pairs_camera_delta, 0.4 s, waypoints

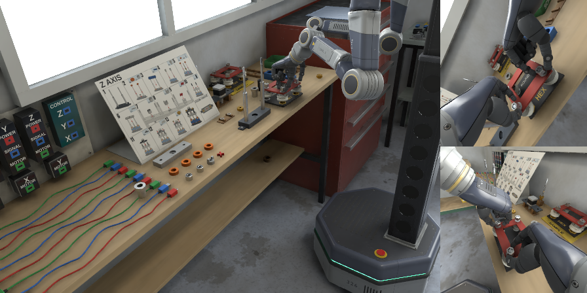R 311 -280 1618, 13 99 -2, -99 13 -6, 9, tips 15 29 124, 16 65 126, 7 42 69, -9 41 61, -21 38 55. L 246 -234 1551, -12 91 39, 56 39 -73, 10, tips 15 -29 124, 15 -66 125, 6 -42 69, -9 -39 61, -21 -39 56. Base. Camera 698, -8 -85 -51

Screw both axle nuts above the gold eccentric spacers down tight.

R: position x=+1 y=+1 z=-1 rotation rx=+0.1 ry=+0.0 rz=-0.1 grip=+1 thumb thumb_x=+0 thumb_y=-1 thumb_z=+0 index index_x=+0 index_y=-1 index_z=+0 middle middle_x=+0 middle_y=+0 middle_z=+3 ring ring_x=+0 ring_y=+0 ring_z=+3 little little_x=+0 little_y=+1 little_z=+3 | L: position x=+0 y=+0 z=-1 rotation rx=-0.1 ry=-0.1 rz=+0.1 grip=+1 thumb thumb_x=+0 thumb_y=+1 thumb_z=+0 index index_x=+0 index_y=+1 index_z=+0 middle middle_x=+0 middle_y=-1 middle_z=+3 ring ring_x=-1 ring_y=-1 ring_z=+4 little little_x=+0 little_y=+0 little_z=+2 | base forward=+0 left=+0 turn_left=+0.0
